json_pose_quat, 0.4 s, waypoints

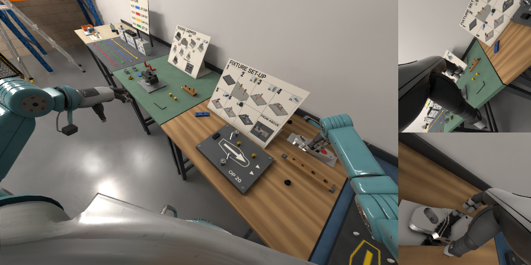R 597 -435 39, 0 0 -100, 52 -85 0, 88, tips 15 -5 124, 24 98 125, 7 98 126. L 398 418 242, 37 18 -91, -85 46 -25, 96, tips 15 12 123, 21 -106 124, 4 -106 125. Base. Camera 112 20 576, 60 16 -78, 26 -97 0
{"right": {"position": [0.597, -0.435, 0.039], "rotation": [0.001, -0.963, -0.271, -0.002], "gripper": 0.088, "thumb": [0.015, -0.005, 0.124], "index": [0.024, 0.098, 0.125], "middle": [0.007, 0.098, 0.126]}, "left": {"position": [0.398, 0.418, 0.242], "rotation": [0.208, -0.521, 0.827, -0.020], "gripper": 0.096, "thumb": [0.015, 0.012, 0.123], "index": [0.021, -0.106, 0.124], "middle": [0.004, -0.106, 0.125]}, "base": [0.000, 0.000, 0.000]}

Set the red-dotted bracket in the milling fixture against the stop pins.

{"right": {"position": [0.597, -0.436, 0.023], "rotation": [-0.001, -0.963, -0.271, -0.001], "gripper": 0.087, "thumb": [0.015, -0.004, 0.124], "middle": [0.007, 0.098, 0.125]}, "left": {"position": [0.399, 0.418, 0.242]}}
